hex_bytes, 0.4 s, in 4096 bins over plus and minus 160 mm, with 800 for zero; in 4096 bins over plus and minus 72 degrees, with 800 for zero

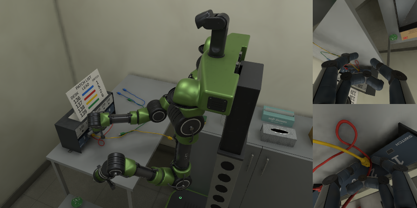R -396 1033 1070, -50 81 29, -75 -25 -61, 5, tips 0 -21 145, 12 23 146, -12 -22 97. L -258 979 731, -13 79 60, -83 24 -50, 5, tips 0 21 146, 12 -23 146, -12 22 97. Base. Camera 1998, 0 60 80, 100 0 0

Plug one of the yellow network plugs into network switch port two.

7FA7B54D56D06D3867F6A800800800800800800800800800800800800800800800F6E800800800800800800800800800800800800
